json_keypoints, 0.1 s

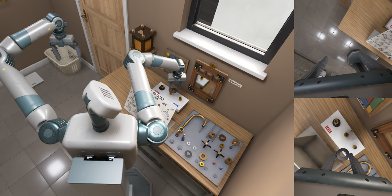R 609 -401 232, 7 0 -100, 5 -100 0, 53. L 605 323 514, 0 0 -100, 0 -100 0, 128. Base. Camera -328 -185 1279, 63 -1 -78, 2 -100 2
{"right": {"points": [600.6, -400.9, 352.1, 607.4, -364.7, 232.3, 611.0, -437.4, 232.6]}, "left": {"points": [605.6, 323.2, 634.1, 605.4, 249.1, 514.2, 605.3, 397.1, 514.0]}, "base": [0.0, 0.0, 0.000]}

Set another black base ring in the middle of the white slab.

{"right": {"points": [663.0, -398.3, 311.4, 684.4, -374.2, 191.6, 659.2, -431.8, 192.0]}, "left": {"points": [605.7, 323.4, 633.8, 605.6, 249.3, 513.9, 605.5, 397.3, 513.8]}, "base": [0.0, 0.1, 0.000]}
